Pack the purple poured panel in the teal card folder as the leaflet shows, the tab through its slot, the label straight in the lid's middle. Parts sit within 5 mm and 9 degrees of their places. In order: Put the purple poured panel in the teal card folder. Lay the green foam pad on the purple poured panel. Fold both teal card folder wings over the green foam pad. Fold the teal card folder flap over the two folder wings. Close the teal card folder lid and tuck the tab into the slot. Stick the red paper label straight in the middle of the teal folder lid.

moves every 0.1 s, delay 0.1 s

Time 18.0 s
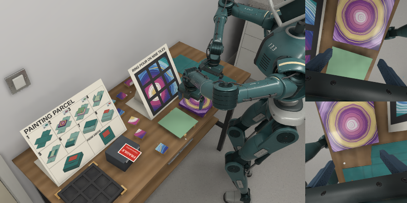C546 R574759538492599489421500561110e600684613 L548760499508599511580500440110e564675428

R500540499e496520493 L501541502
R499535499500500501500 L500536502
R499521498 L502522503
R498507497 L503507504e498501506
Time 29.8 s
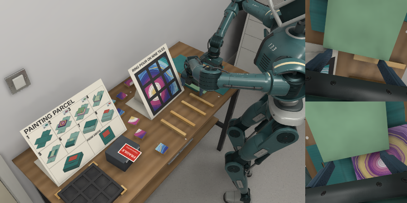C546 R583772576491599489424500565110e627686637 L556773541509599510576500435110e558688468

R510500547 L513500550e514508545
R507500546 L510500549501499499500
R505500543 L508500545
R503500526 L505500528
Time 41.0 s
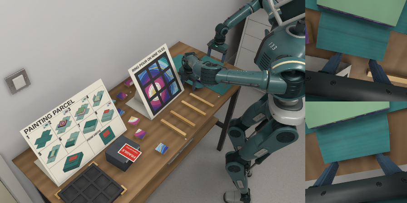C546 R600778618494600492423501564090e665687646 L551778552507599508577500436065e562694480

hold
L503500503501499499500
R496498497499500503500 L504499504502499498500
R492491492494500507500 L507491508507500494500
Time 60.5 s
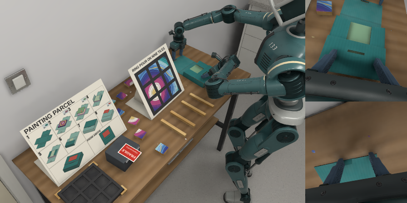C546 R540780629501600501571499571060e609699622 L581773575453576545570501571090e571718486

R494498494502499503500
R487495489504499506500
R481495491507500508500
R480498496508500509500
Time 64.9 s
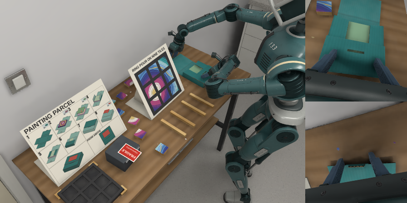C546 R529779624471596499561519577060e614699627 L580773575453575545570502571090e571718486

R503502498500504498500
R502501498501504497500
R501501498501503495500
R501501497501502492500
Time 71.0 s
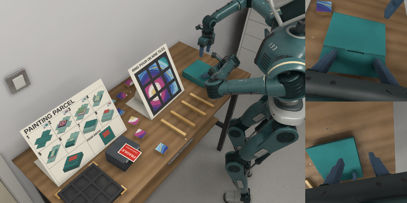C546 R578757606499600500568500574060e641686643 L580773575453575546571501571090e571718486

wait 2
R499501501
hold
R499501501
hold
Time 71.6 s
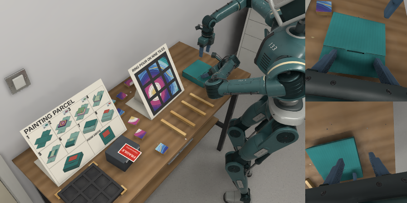C546 R578757606500600500568500573060e641686643 L580773575453575546571501571090e571718486

hold
L492491489500500498460e490491487
L484478478501500497460e482483474
L480476475505498496460
L482485476509496493460
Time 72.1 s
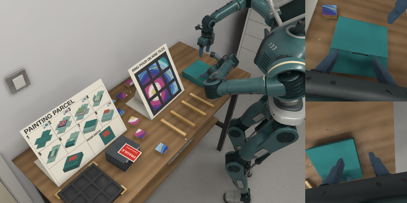C546 R578757606500600500568500573060e641686643 L577768571454576546570500571077e567714481

L483491478512495491462
R500501500 L483493479514494491500
L482493478515493491500e499504454
L481493476515493490500
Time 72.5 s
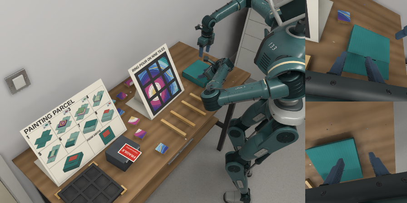C546 R578757606500600500568500573060e641685643 L570763561459573555564480574041e564715462

L479492475514494490500
L478492473514494490500
L476491470515493490500
L475491468515493490500e515496451
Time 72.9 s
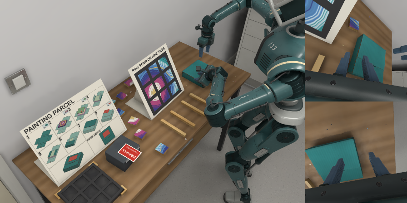C546 R578757606500600500568500573060e641686643 L561760550463565566551454573030e566716441

L474491467514494491500e516492454
L474491467514494491500e518492458
L474492467515494490500e519492462
L474492467515493490500e520493466
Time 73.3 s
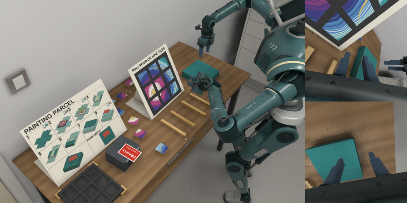C546 R578757606500600500568500573060e641685643 L550756536465554576535432565030e574714420

L475492466515493490500e519491470
L476493465514494490500e518490474
L476493465514494491500e518490476
L477494464514493491500
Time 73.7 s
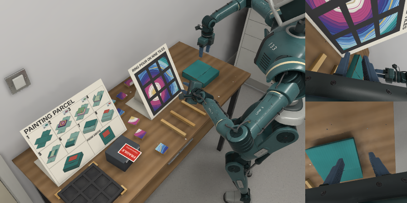C546 R578757606500600500568500573060e641686643 L539752521464542583517415550030e582710406

L476496461511489494500
L474497458508485498500
L474498456505484500500
L474499454503483501500
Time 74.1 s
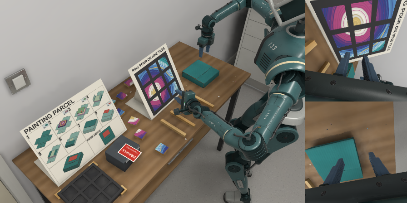C546 R578757606500600500568500573060e641685643 L529750504453531583502407536030e592710398

L475500453503481502500
L475502451503480502500
L476503449503480501500e532524499
L477503449503480501500
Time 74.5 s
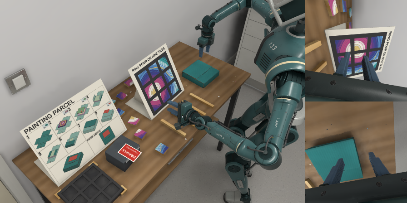C546 R578757606500600500568500573060e641685643 L519750484432526569495405531030e607720394

L478503449503481502500
L478503449504481501500
L479503449504480501500
L480504448503480501500
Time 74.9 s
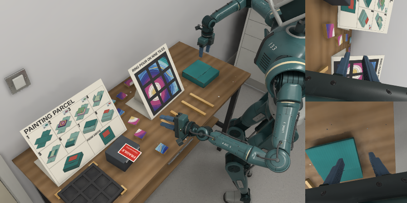C546 R578757606500600500568500573060e641686643 L509751462415522549489404525030e619729396

L480504449503480501500
L480504450503480502500
L481504450503481502500
L483504452503482501500e498519523
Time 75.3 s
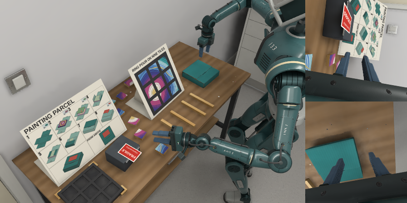C546 R578757606500600500568500573060e641686643 L500752439404518523485402516030e624739404

L489502469502488501500e496512516
L495501490501495500500
hold
hold
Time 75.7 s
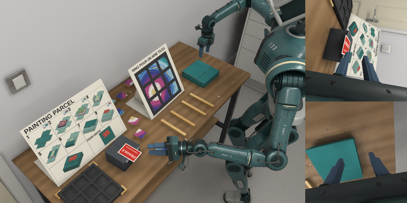C546 R578757606500600500568500573060e641685643 L495753426402517506484402511030e624744410

hold
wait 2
L500499501
hold
hold
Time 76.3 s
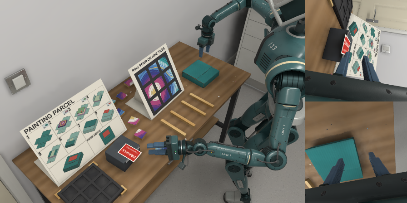C546 R578757606500600500568500573060e641685643 L495753426402517506484402511030e623745410

hold
L493517495504500507500
L486532490508501512500
L478533493508501511500
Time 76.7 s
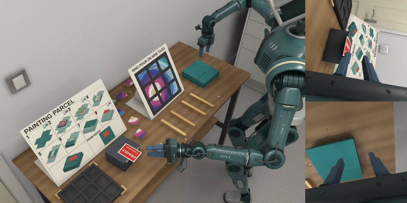C546 R578757606500600500568500573060e641685643 L493758425401510507490401507030e623747413

L472523499506501508500
L474512504
L481503505
L490500504500500500500
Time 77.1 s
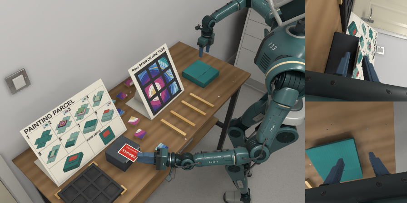C546 R578757606500600500568500573060e641685643 L482765424400499509501400500030e611749422

hold
hold
L500500500500500500470
hold
hold
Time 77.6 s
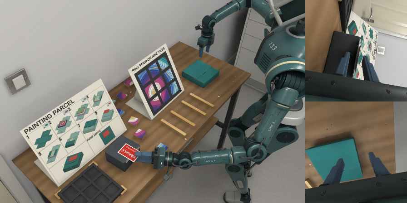C546 R578757606500600500568500573060e641685643 L480765425400499509501400500030e608749423

hold
hold
hold
hold
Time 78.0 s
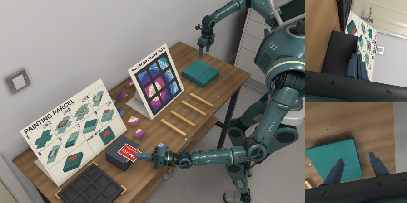C546 R578757606500600500568500573060e641685643 L480764425400499509501400500000e608748423

L501499499
L503492499
L509477499
L514467500
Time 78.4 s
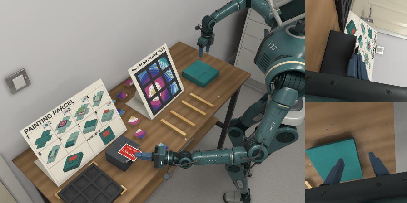C546 R578757606500600500568500573060e641686643 L481762425400499509501400500000e609748422

L510477501
hold
hold
hold
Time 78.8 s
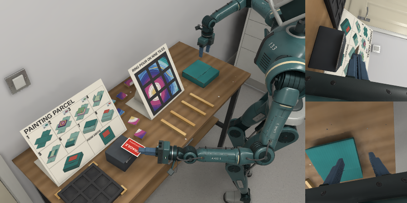C546 R578757606500600500568500573060e641685643 L485754425400500509500400500000e614748418

L500499500
hold
L505499511498504499500
L514497531496511498500
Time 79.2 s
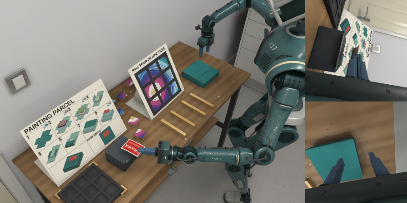C546 R578757606500600500568500573060e641685643 L485754426400500510500400500000e614748418

L522495546495516498500
L525495551494518498500
L525496551494518498500
L525497551494518498500
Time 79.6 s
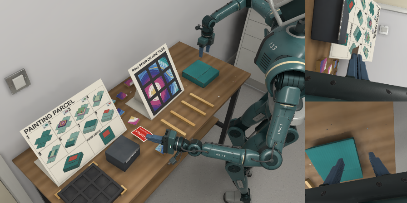C546 R578757606500600500568500573060e641685643 L494752445405505532498400509000e618743409

L525496551494518498500
L525496551494519497500
L526496551494519497500
L527496550494519498500
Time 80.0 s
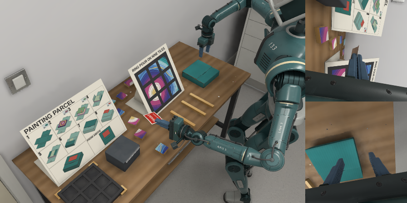C546 R578757606500600500568500573060e641685643 L505751467418512555497402518000e616733400

L527496549494518498500
L526497548494518497500
L525498547494518497500
L524498544494518498500
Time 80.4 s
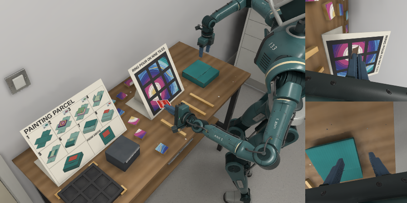C546 R578757606500600500568500573060e641685643 L517750488435521573499404527000e606722396

L524498542494518498500
L524499541494517498500
L524500542494516498500
L526500545494515499500
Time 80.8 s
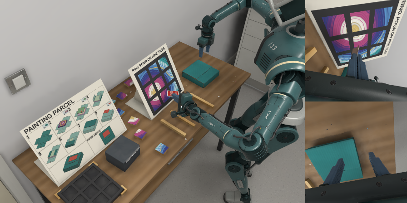C546 R578757606500600500568500573060e641685643 L527750506456529585504406535000e591710399

L527501548494513501500
L527502550494512502500
L526503550494511503500
L526503550495511503500
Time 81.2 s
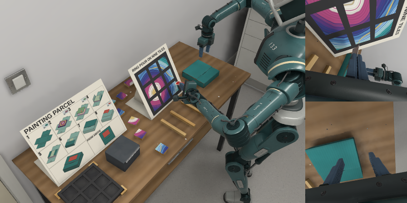C546 R578757606500600500568500573060e641685643 L538750527472537589513410541000e577704410

L526504550495511502500e471489545
L525504550495511502500e472485549
L525504550494512502500e476484552
L526505550494512502500e481486555
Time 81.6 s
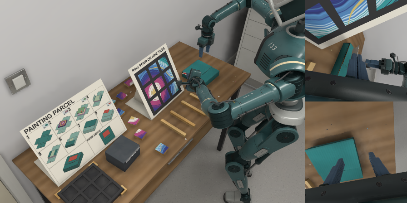C546 R578757606500600500568500573060e641686643 L549752549486543589524414545000e565700428

L526505549495512503500e485482558
L526505549494512503500e490479561
L526505549494512503500e496478564
L527505549494512502500
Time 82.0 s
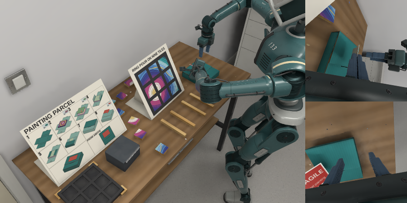C546 R578757606500600500568500573060e641685643 L559754571500550586536419547000e558693454

L524505543495510502500
L514502525497506501500
hold
hold
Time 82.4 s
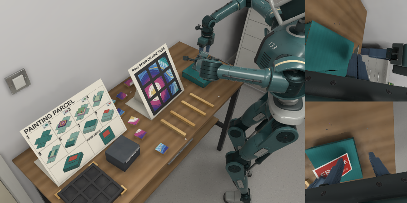C546 R578757606500600500568500573060e641685643 L567756585509555583544423547000e560684477

hold
L500500501
Re502505501
L498504501500499500500
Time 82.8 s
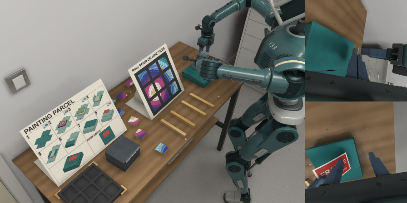C546 R578757606500600500568500573060e641685643 L567756585509555583544423547000e560684477

L494510502500498500500
L494509503
L497506502
hold
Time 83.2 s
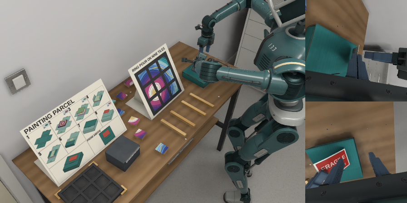C546 R578757606500600500568500573060e641686643 L565759586508555583543423547000e560687478

hold
hold
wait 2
L500500499
hold
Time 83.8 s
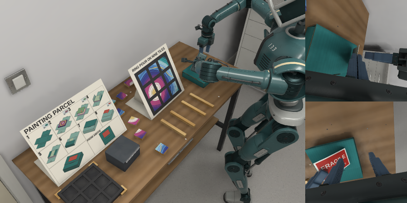C546 R578757606500600500568500573060e641686643 L565759586508555583543423547000e560687478

hold
hold
L500503499
R500501500 L499505498
R500506498 L497508496
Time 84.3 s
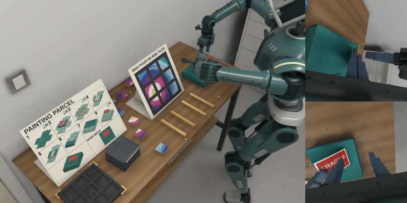C546 R578757606500600500568500573060e641686643 L565760586508555583543423547000e560688478

R501512495 L496509496
R501515494 L495510496500499500500
R501515494 L496511495
R501515495 L496511496
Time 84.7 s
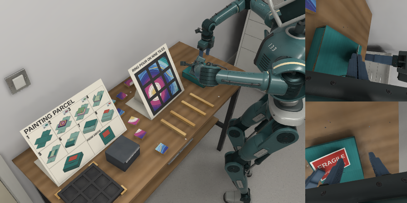C546 R578762604500600500568500574060e640688642 L563764584507555583542423548000e560691476

R501515495499500500500 L496511497
R501515495 L497511497
R500514495 L498511497
R501513496 L499507498
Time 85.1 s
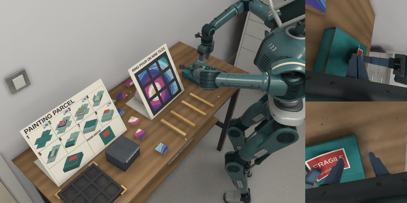C546 R578769602500600500568500574060e638691642 L562769582507555583543423548000e560695475

R501511499
R500507500
hold
hold
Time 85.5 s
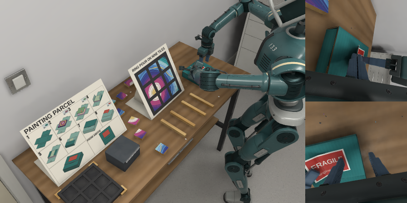C546 R578771601499600499568501574059e637692641 L562770582507555583543423548000e560697475

hold
L500500500500500500514
L500500500500500500513
hold
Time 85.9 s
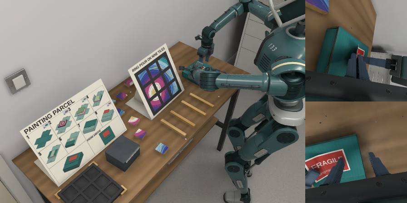C546 R578772601499600499568501574059e637692641 L562770582507555583542423548007e560697475

hold
L499500500
L497497497
L495493493
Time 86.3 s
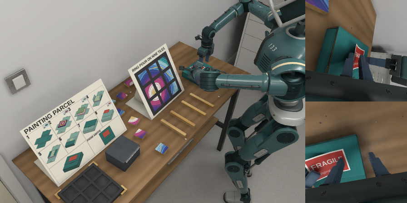C546 R578772601499600499568502574060e637692641 L562770582507555583542423548013e560697475

L494491491
L493490489500500500527
L494485479
R500503500 L495479468
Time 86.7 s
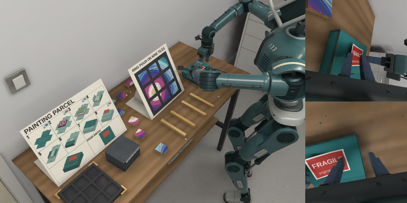C546 R578772601499600499568502574060e638692641 L559765577507555583542423548023e559693471

R496495495 L495478462500501501500
R490488489 L495480460
R483489482e477495491 L496480459
R478496478e472497488 L496480459
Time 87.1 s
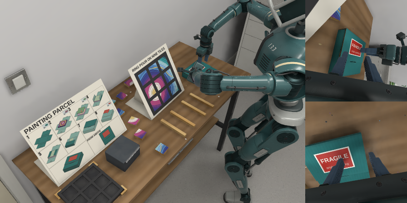C546 R575769598500600499568501574060e635692640 L557756560507555583543423548040e557684455

R478504478 L495481460
R482509481 L496483463
R490510489 L498489477
R497510496
